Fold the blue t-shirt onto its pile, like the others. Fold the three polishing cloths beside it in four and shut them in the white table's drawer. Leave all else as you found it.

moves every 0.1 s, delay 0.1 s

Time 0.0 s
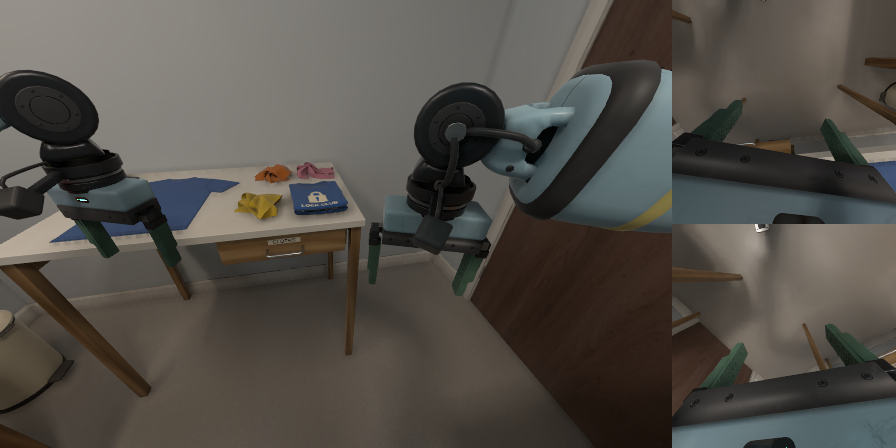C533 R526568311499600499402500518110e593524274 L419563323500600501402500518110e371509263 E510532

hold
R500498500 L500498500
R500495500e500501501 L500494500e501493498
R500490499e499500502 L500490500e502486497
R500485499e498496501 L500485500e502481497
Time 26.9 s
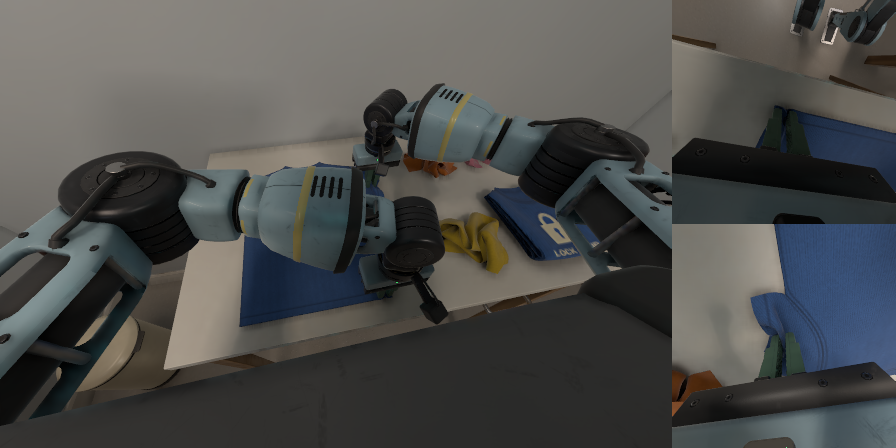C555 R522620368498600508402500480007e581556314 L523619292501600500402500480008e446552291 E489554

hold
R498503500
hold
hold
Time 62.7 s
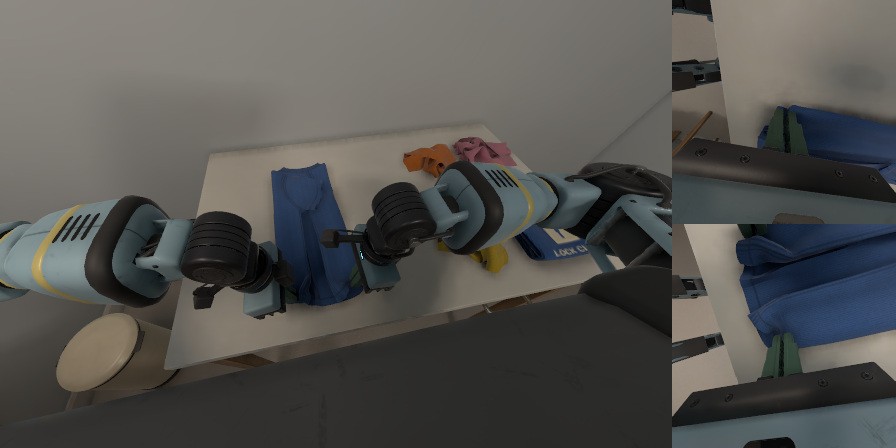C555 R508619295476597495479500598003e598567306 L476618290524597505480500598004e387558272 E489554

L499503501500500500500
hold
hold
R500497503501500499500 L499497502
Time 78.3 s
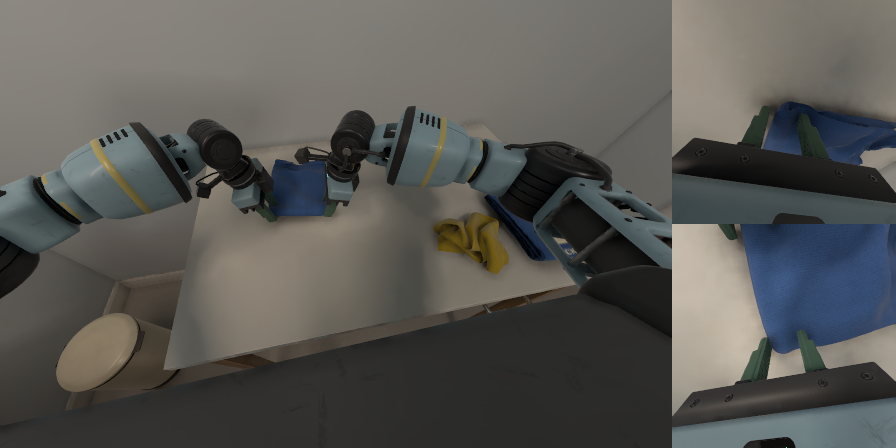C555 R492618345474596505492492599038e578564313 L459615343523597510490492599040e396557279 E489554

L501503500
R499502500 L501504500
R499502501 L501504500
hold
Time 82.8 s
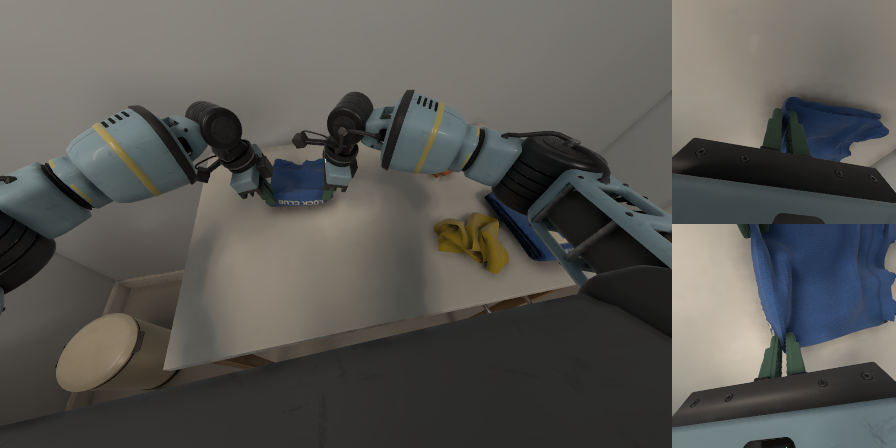C555 R491611351475597504492494600008e574561314 L458609349524597507491495599008e401555282 E489554

R499474508498500499500 L499474508497500500500
R499473508498499500500 L500474508498501500500
R500473508498499500500 L500474508498501500500
R500473507498500500500 L500474508498500500500e513483507
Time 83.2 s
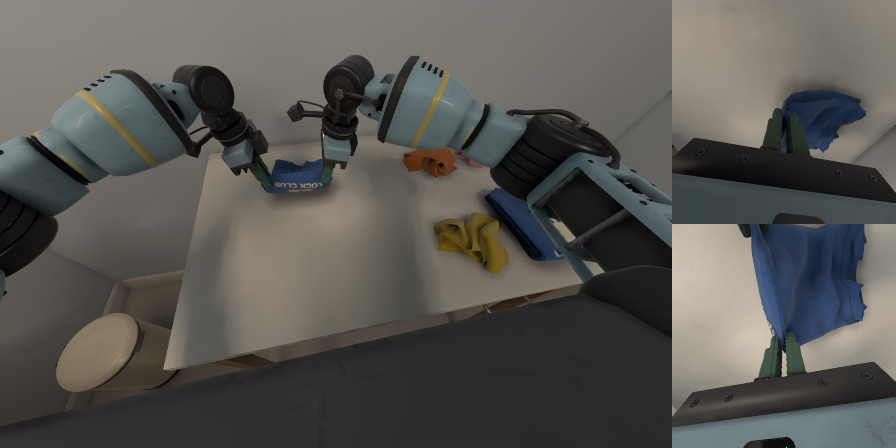C555 R491599354476597501492497600008e571554316 L458597352524597503491499600008e405550284 E489554

R499473507 L499474508e511482506
R499474507 L499473508
R499473506 L499473507
R499472506 L500473507
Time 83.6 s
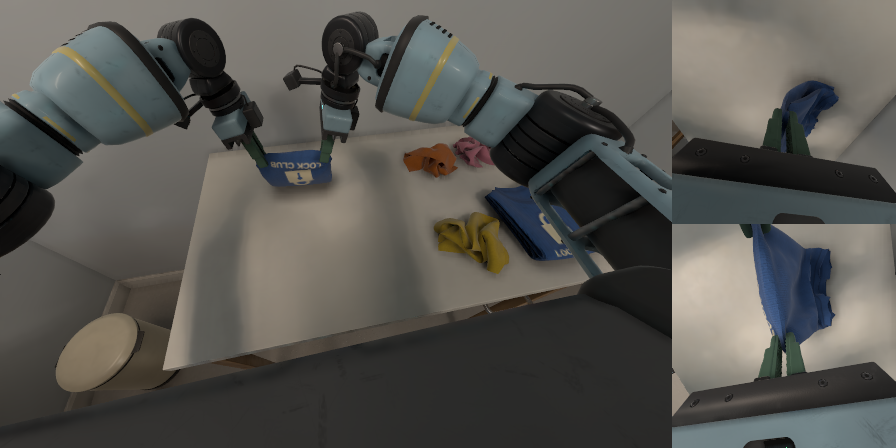C555 R491587357476597499492499600008e567548316 L458585355524597501491501600008e410542286 E489554

R500473506 L499473507
R500474505 L500473505
R501473503500498500500 L501473503499498501500
R502473502500496500500 L502474500499496501500
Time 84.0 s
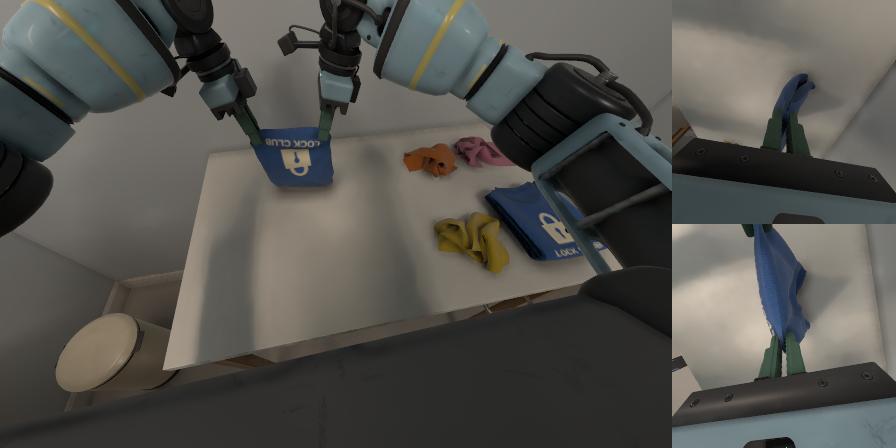C555 R490575360476597499492499600008e564541316 L458573358524597501491501600008e415536288 E489554

R504475502499494500500 L504475497500495500500
R505479501499493500500 L506479495500493500500e498486497
R505487501500491499500 L506487494499491500500
R505494501499489499500 L507494493499490499500
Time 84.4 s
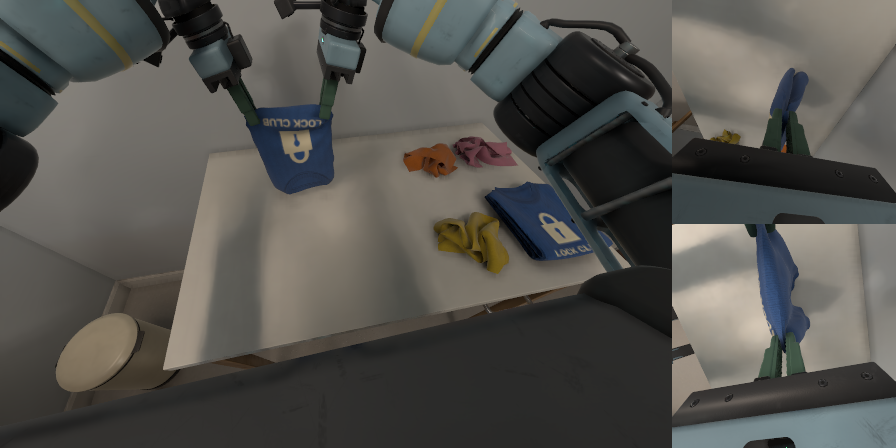C555 R492564361476597496484500599008e561535316 L460563357524597502483502599008e417530287 E489554

R505499501498488499500 L509500490499489499500
R506499500498488500500 L510499488499488500500
R507499499499489500500 L512498486499489500500
R509499500499489499500 L513498485499489500500
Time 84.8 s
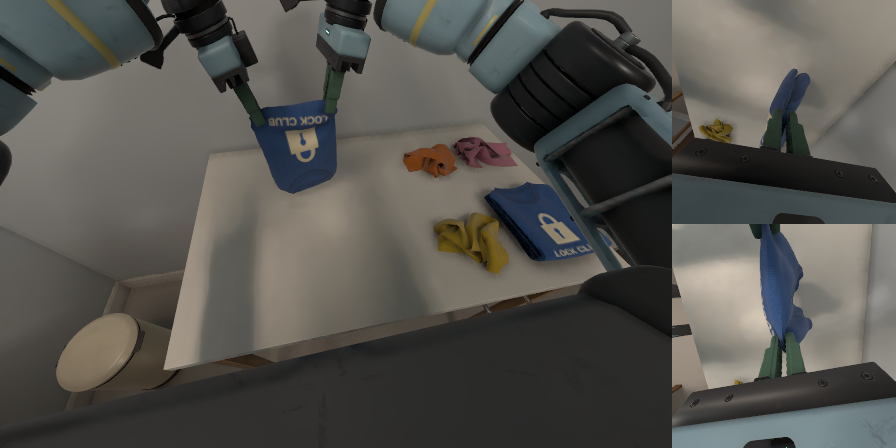C555 R494563361478597490467502594008e559533316 L463561353524597505467503594008e413529286 E489554

R509499500498488499500 L515499485499489499500
R508499500498488499500 L515499485499489499500
R508499499499488499500 L515500484498489500500
R508499499499489500500 L515500485499490500500e497495498
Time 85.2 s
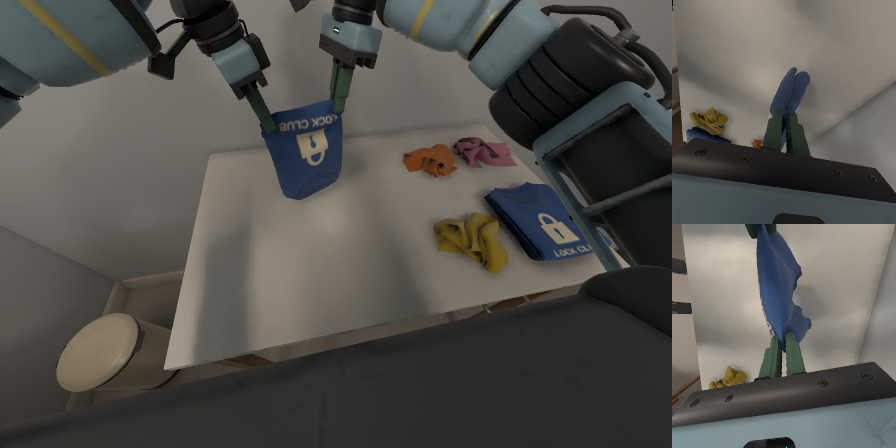C555 R498562361482597484451505587008e558532316 L470561346523597508451504587008e410529285 E489554

R506500500499494500500 L510500491499494499500
hold
L499501500500499500500
hold
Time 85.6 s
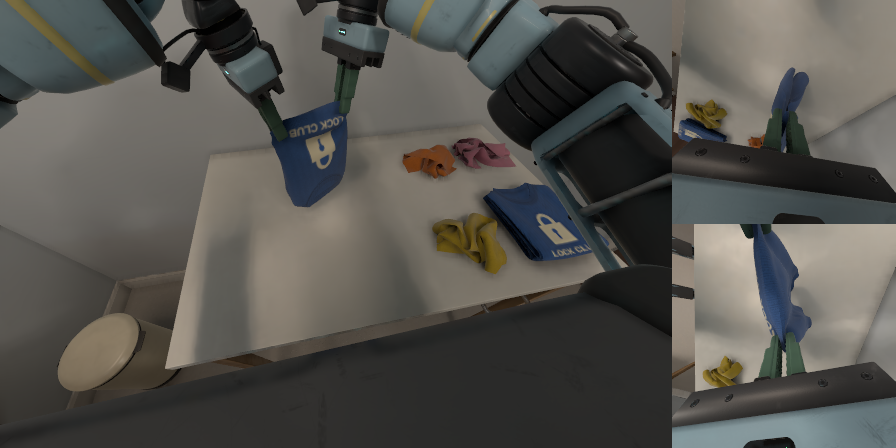C555 R500563361483597482442505581008e558533316 L474562343523597509443506582008e409529285 E489554

L500499500500500500500
L500500500
R500500500500499500500
R502500499500495500500e501495500 L505500496499496500500
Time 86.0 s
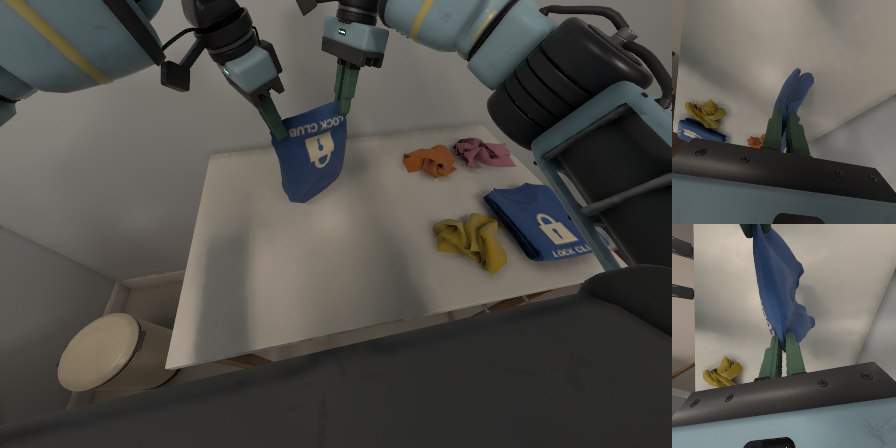C555 R500563361483597482442505581008e558533316 L474561343523597509443505582008e409529285 E489554

R506500499499491499500e500491499 L511500491499491499500
R508499499499489499500 L515499488499489499500
R507498498499489499500 L516498488499489499500
R508500497499489498500 L517500489499489499500e504494500
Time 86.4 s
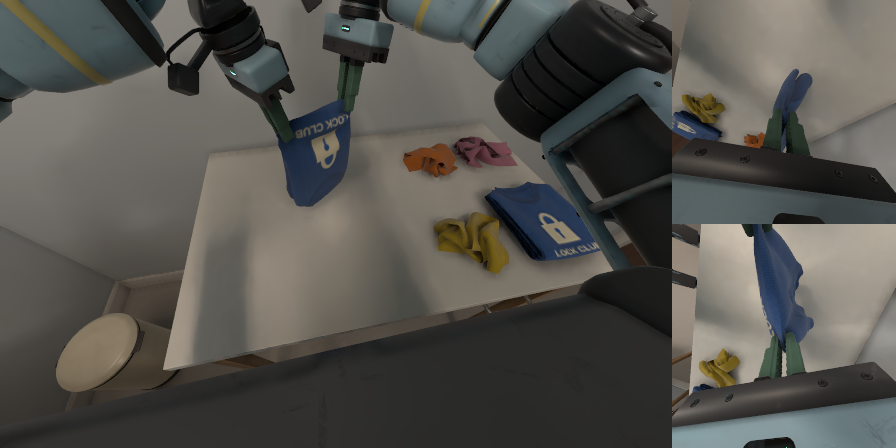C555 R502562361486597479433507574008e558529315 L478560339522597511434507575008e409528284 E489554

R508500497499488498500e499491498 L518501489499489499500e505494500
R508500497499488498500e500487497 L519500488499489499500e506495501
R508499497499488499500e501492498 L519499488499489498500e506495501
R509500496498488499500e501496499 L518500489499489498500
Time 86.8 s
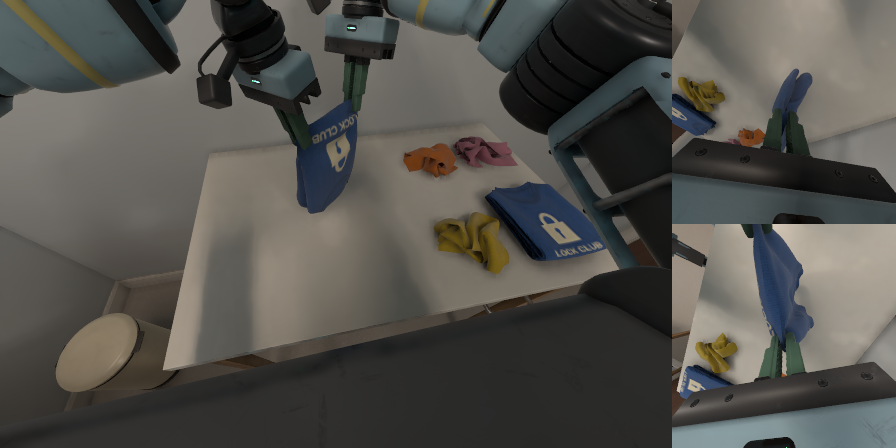C555 R506562359493597476422510561007e557526314 L486560334522597513423509563008e411525284 E489554

R509501496498489499500e502493499 L519500490499489499500
R508501496499489498500e502492498 L519500490498489499500
R508499496499488498500e502493497 L519499490498489499500
R509499496499488498500e502493498 L520500490499490498500
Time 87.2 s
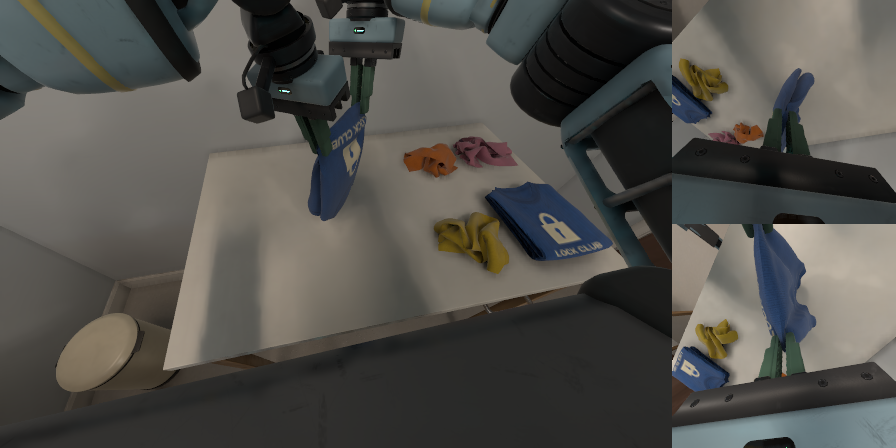C555 R509562358499596473412512546007e558523313 L494560329522596515413512549008e415523285 E489554

R510500496499489498500e504492498 L521500490499490497500
R512500495499489497500e506491497 L523500490499490497500
R513500494499489497500e507489497 L525500490499490497500
R513501493499489497500e508489497 L526501490499490497500
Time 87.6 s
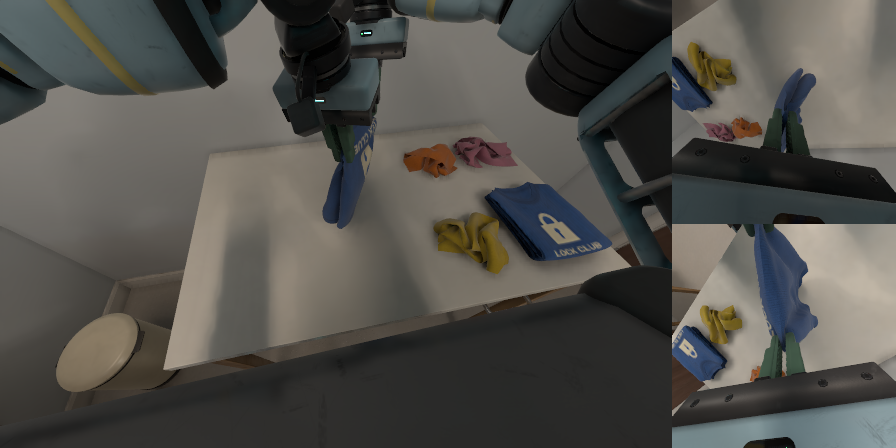C555 R514562356508596473406516530007e560520313 L504560325522596517407516534008e421521286 E489554

R513500493499489497500e508488496 L525500490500489497500
R512502493499489496500e506490496 L524501491500489496500
R511501494499489496500e505490495 L523501492499490496500
R510501494499489497500e504492498 L520502493499490497500
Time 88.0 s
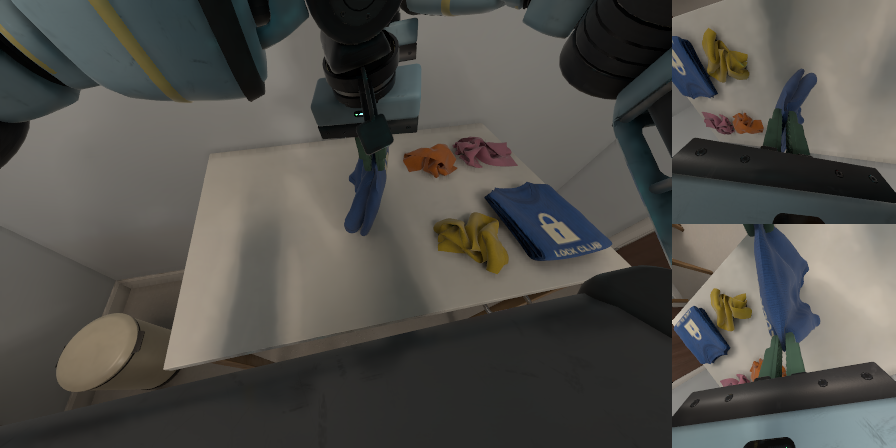C555 R520562353517595473403521514007e563515311 L515561321524595521404521518008e428520287 E489554

R508501495499489497500e504495498 L518501494499490497500
R507502494499489497500 L519502494500490498500
R506503493500489498500 L521503495500489499500
R505504494500488500500 L521504494500488499500
